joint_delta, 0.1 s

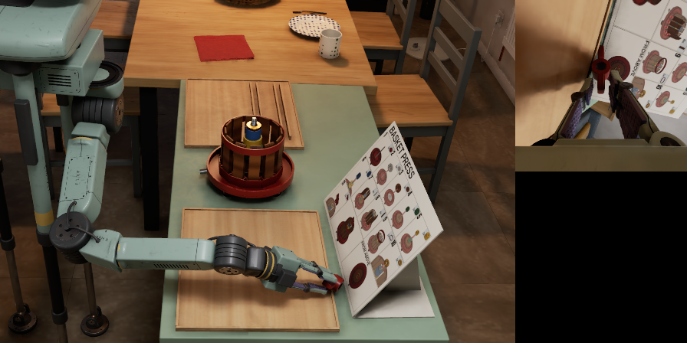R joints 92 68 -79 91 -84 42 -135, 811 -345 52, 86 24 -45, 36 35 87, 26. Torso joints 584. Base. Camera 650 -1496 1187, -1 81 -59, 100 6 7

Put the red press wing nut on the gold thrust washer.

R497500500498498498502474
